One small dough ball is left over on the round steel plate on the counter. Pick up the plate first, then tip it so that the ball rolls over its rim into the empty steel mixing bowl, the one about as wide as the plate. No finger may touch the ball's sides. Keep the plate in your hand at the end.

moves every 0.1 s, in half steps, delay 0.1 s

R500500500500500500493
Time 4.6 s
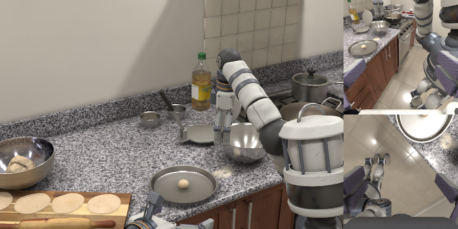C525 R539659552500600500526500597120e564634498 L506658451556530577581498441120e519665363

R500506504499506502500
R502518510498514504481
R504530520496524504500
R504540527495534506468
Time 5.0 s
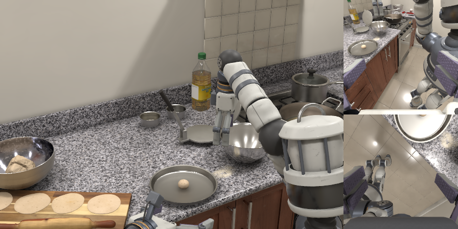C525 R539662553498600499532501595119e564634498 L506658451556530577581498441120e519665363

R506546532494538508500
R507548535496540509483
R508550538496540509500
R508552538496540509486e483508516
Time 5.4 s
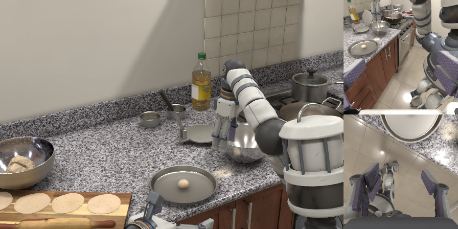C525 R540671559492600496555508583076e562635500 L506658451556530577581498441120e519665363

R509552540494540508500e481510520
R507552539495538506486e482510522
R507552539496538507500e485508521
R508552538496540509486e485510521
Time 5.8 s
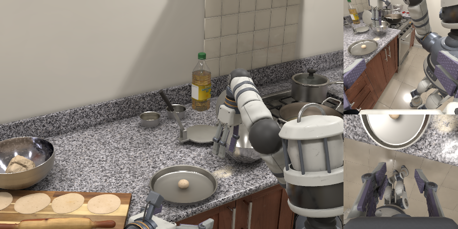C525 R542682567485599495575515564052e559636504 L506658451556530577581498441120e519665363

R509550536496540509500
R507554535494540508493
R504552533496538509500
R503550530496540509500
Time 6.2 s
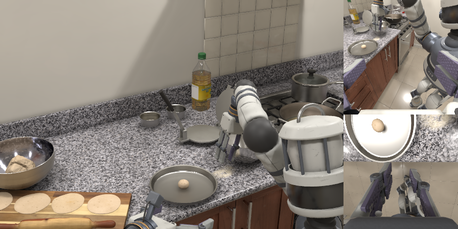C525 R543692575478597496589522540034e556638509 L506658451556530577581498441120e519665363

R500548527496540509500
R499548524494540508500
R496546521496538507500e478520513
R495544515496538507500
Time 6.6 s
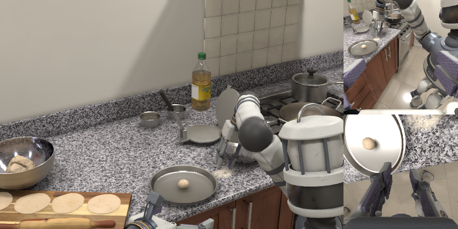C525 R543701579472596498594528517034e554640513 L506658451556530577581498441120e519665363

R493536510496534507500
R493528505497526505500
R494518504498516504500
hold
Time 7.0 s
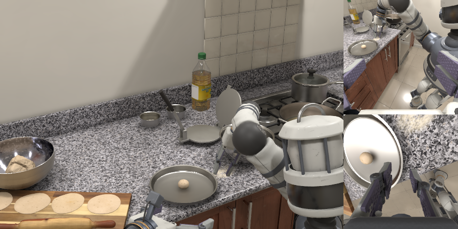C525 R542708582468595503594532494034e550643515 L506658451556530577581498441120e519665363

hold
hold
R491522500
R479544501
R477556502
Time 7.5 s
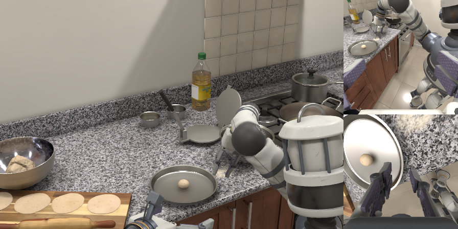C525 R541711582467594503594533491034e549644515 L506657451556530577581498441120e519665363

R479550503e479524507
R486540502
R490530502500500500484
R497518501
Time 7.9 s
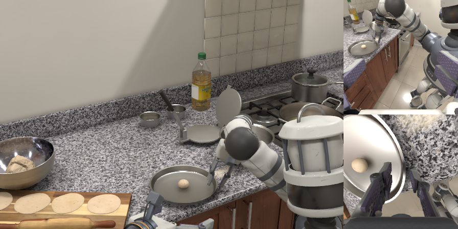C525 R537720582467594503594533491034e545649516 L506658451556530577581498441120e519665363

R500512500
R503506499
hold
hold
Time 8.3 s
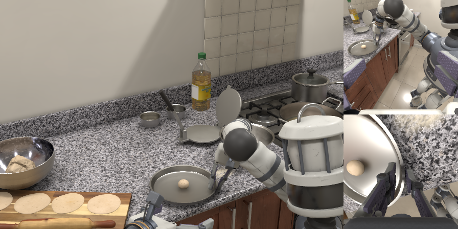C525 R537724582467594503594533491018e545649517 L506658451556530577581498441120e519665363

R500498500500500500482
hold
R500500500
hold
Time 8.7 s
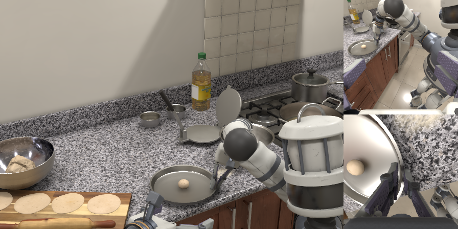C525 R537723582467594503594533491009e545649517 L506658451556530577581498441120e519665363

hold
hold
R503492499501500507500
R503482499502500519500
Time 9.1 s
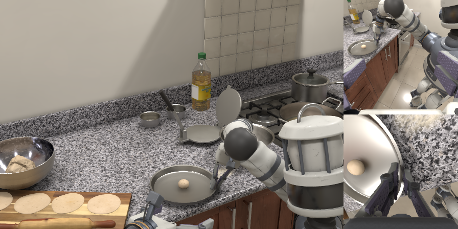C525 R537723582466594503593535491008e545649517 L506658451556530577581498441120e519665363

R504470500503500526500
R506460501502500528500e532468507
R508442502501500521500e530470497
R507426504503502513500e530472488
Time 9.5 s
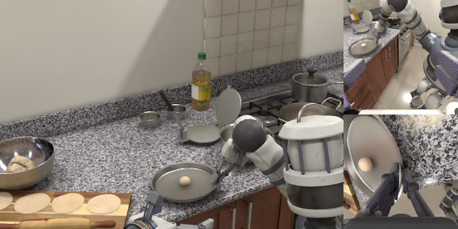C525 R538717582450586504586550492006e550643519 L506657451556530577581498441120e519665363

R511416505501506507500e527474478
R517414506500510504500e512488481
R524422510499514502500e500498487
R529432514501516503500e496504496
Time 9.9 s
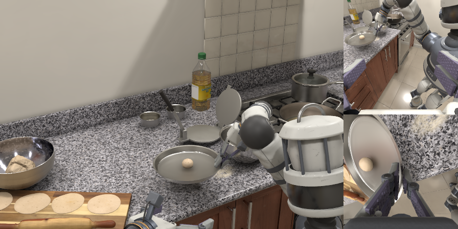C525 R541701584447585507584553488006e555639515 L506658451556530577581498441120e519665363

R528450516501514503500e493506505
R526466515499512502500e496504509
R514482512
R506496505
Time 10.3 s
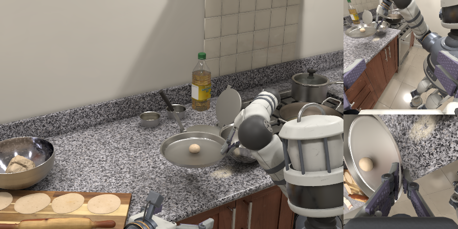C525 R546691586448585512582553480006e554640515 L506657451556530577581498441120e519665363

R500500500502500501500
hold
R500498500501500503500
R505498503501504503500
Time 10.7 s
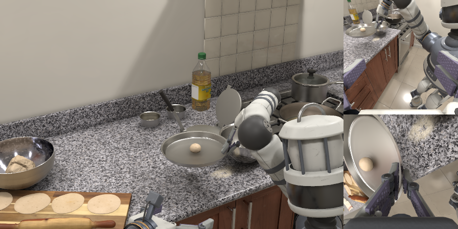C525 R546691587449585513582553480006e554640516 L506658451556530577581498441120e519665363

R513498504501512503500
R524498510500520504500
R531498513500526504500
R536498518498532508500
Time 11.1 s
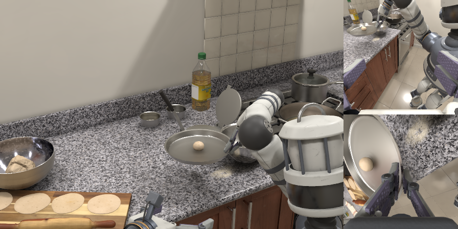C525 R549691588449584518579554472006e554640515 L506658451556530577581498441120e519665363

R537496521496534509500
R533492523491532513500e502502523
R529488523487532518500e498508535
R521486524485528521500e501506538
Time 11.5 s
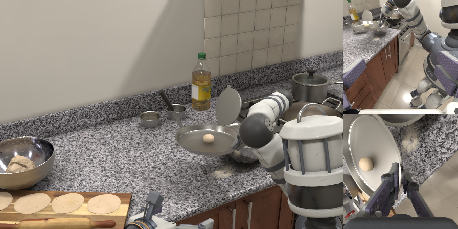C525 R556690592448582525567557452006e555639517 L506658451556530577581498441120e519665363

R516484521483526525500
R511482519484522528500
R507482517483520529500
R502482514482516531500
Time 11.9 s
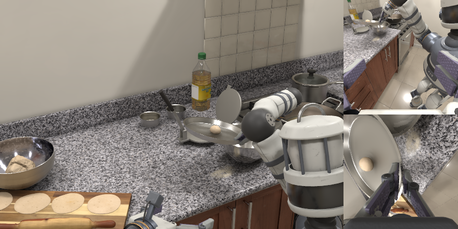C525 R559687597439575525547560435006e557639524 L506658451556530577581498441120e519665363

R498486513481514533500
R496488512483512534500
R497490510483512534500
R499490511485512535500e529492526
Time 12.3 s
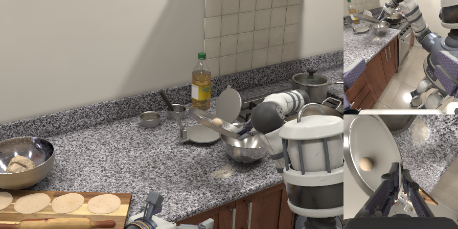C525 R559685599428566523530558425006e564636530 L506658451556530577581498441120e519665363

R501490512485512535500e521498529
R502492514486512533500e513506531
R504494515486514533500e513506531
R504494513487514534500e521502526
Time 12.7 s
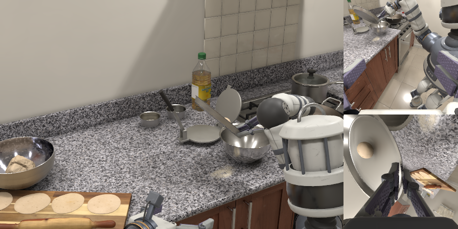C525 R559683602415548523508553416006e569635536 L506658451556530577581498441120e519665363

R507492513488514537500
R507494513489514535500
R507494513489514535500
R508494511490514533500e524500519
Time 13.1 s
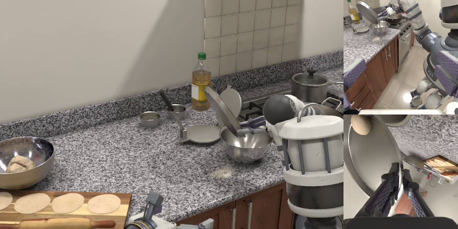C525 R560682605409529528487544411006e574635541 L506658451556530577581498441120e519665363

R511494510489514535500e512510526
R511494510493514532500e508512524
R509496509495512531500e516506521
R508498506495510527500
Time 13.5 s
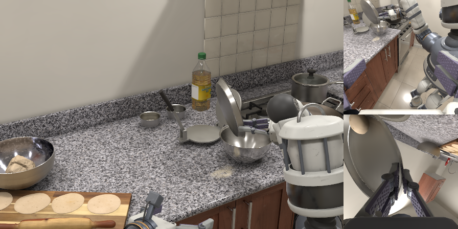C525 R562681607407510536469533411006e578636545 L506658451556530577581498441120e519665363

R509498504496508521500
R505500503498506513500
R502498501
hold
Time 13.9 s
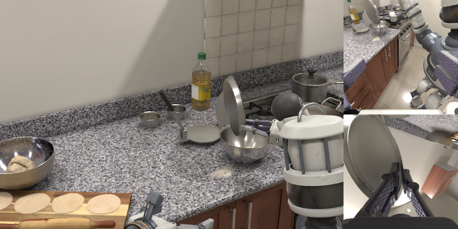C525 R563681608409499541461526412006e582636547 L506658451556530577581498441120e519665363

hold
hold
hold
hold
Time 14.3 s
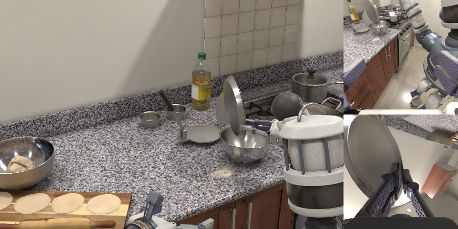C525 R563681608409499541460526412006e582636547 L506658451556530577581498441120e519665363

R492494498504500493500
R486488497506498483500
R477484493507492472500
R475484492510488467500
R474486489513484466500e458504472
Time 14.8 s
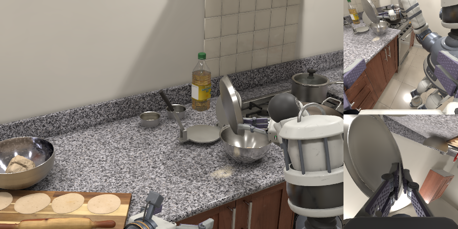C525 R561679607408509539466532412006e578635543 L506658451556530577581498441120e519665363

R477488488513482466500
R478492487512478468500
R482494487513476471500
R485498486513474473500
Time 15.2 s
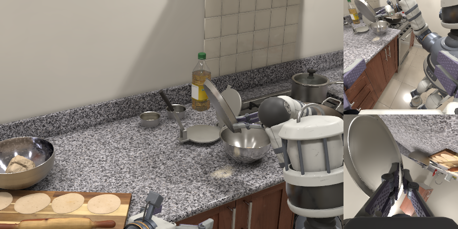C525 R556677605409530528487544411006e570636538 L506658451556530577581498441120e519665363

R488500485515472474500
R489500486516472477500
R491502487516472477500e486510506
R493504487518470478500
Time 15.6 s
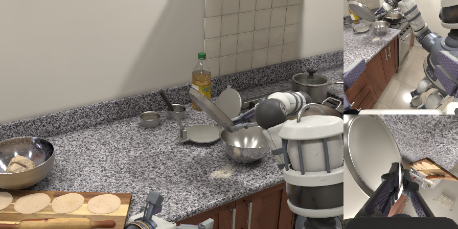C525 R553677602411544516510551415006e568637538 L506658451556530577581498441120e519665363

R493506487517470479500
R495508488519470480500
R498508490521470481500
R500510491520470483500
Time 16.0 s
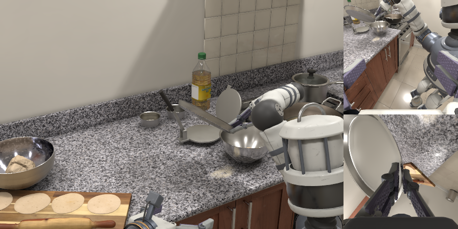C525 R552678599419558502539557427006e566639539 L506658451556530577581498441120e519665363

R501510494519470485500
R502512496521470486500e509496500
R502512496522470487500e508494497
R503512499526470488500
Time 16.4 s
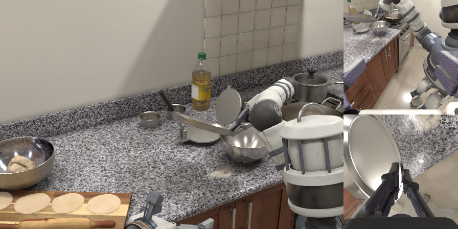C525 R552681598427568494560559446006e566639540 L506658451556530577581498441120e519665363

R504514502526470488500
R503518504526470488500
R502518505525470490500
R503516508526472493500
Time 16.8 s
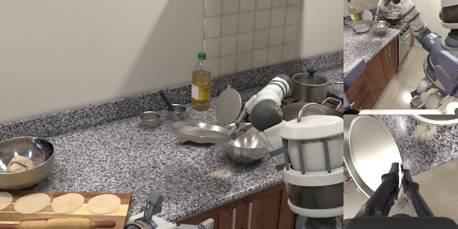C525 R552684598434575491573560468006e565640540 L506658451556530577581498441120e519665363

R504516511525474495500
R503516508522480496500
R501514507517484497500
R500506504512492499500
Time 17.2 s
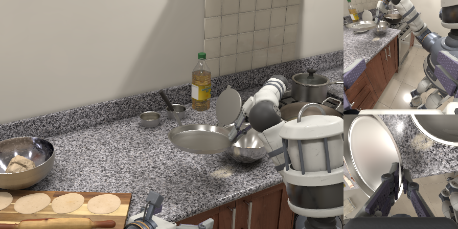C525 R553688600441581493581559496006e564640540 L506658451556530577581498441120e519665363

R501502503
Re495504502
R501498498499500502500
hold
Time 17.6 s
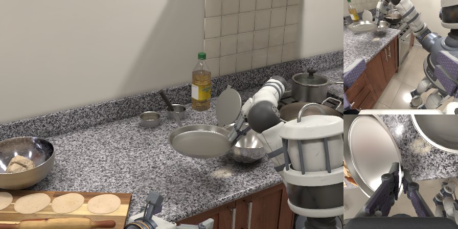C525 R553689601442582495582558502006e563641540 L506658451556530577581498441120e519665363

hold
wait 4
R500498500499498502500
hold
hold
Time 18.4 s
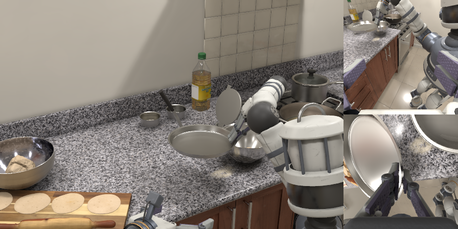C525 R553689600442582495582558502006e563641540 L506658451556530577581498441120e519665363

hold
hold
hold
R500500500
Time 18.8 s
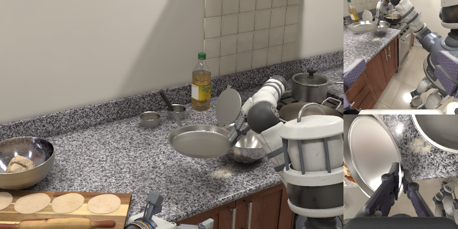C525 R553689600442582494582558502006e563641540 L506658451556530577581498441120e519665363

hold
hold
hold
hold
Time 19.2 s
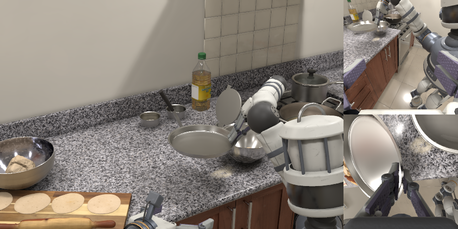C525 R553689600442582494582558502006e563641540 L506658451556530577581498441120e519665363

done
